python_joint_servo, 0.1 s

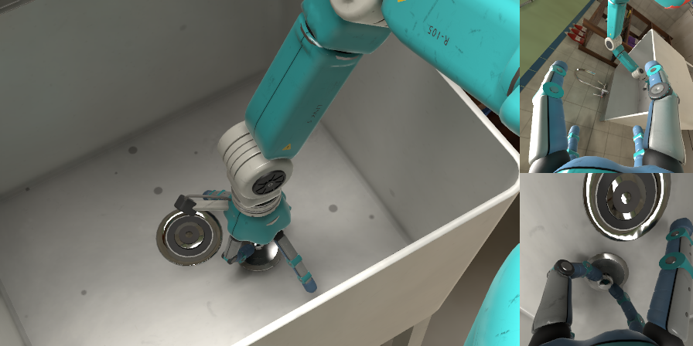R joints 51 58 -111 77 -101 27 -19, 345 -444 17, 0 0 -100, -50 -86 0, 17, tips 0 -17 111, 95 0 109, 0 14 111, -95 0 109. L joints 39 22 -7 99 109 -79 23, 436 66 531, -16 -98 -7, -94 18 -31, 126, tips 0 73 123, 73 0 123, 0 -73 123, -73 0 123. Torso joints 426. Camera 201 48 1056, 14 -49 -86, -97 -25 -1
right.servo_j([0.890, 1.016, -1.936, 1.351, -1.756, 0.474, -0.335])
right.gripper.move(0.017)
right.move_thumb(0.000, -0.017, 0.111)
right.move_index(0.095, 0.000, 0.109)
right.move_middle(0.000, 0.014, 0.111)
right.move_ring(-0.095, 0.000, 0.109)
left.servo_j([0.677, 0.382, -0.129, 1.727, 1.909, -1.385, 0.406])
left.gripper.move(0.126)
left.move_thumb(0.000, 0.073, 0.123)
left.move_index(0.073, 0.000, 0.123)
left.move_middle(0.000, -0.073, 0.123)
left.move_ring(-0.073, 0.000, 0.123)
torso.move(0.426)

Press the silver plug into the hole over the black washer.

right.servo_j([0.903, 1.031, -1.935, 1.374, -1.762, 0.484, -0.327])
right.gripper.move(0.001)
right.move_thumb(0.000, -0.011, 0.108)
right.move_index(0.091, 0.000, 0.113)
right.move_middle(0.000, 0.006, 0.106)
right.move_ring(-0.090, 0.000, 0.113)
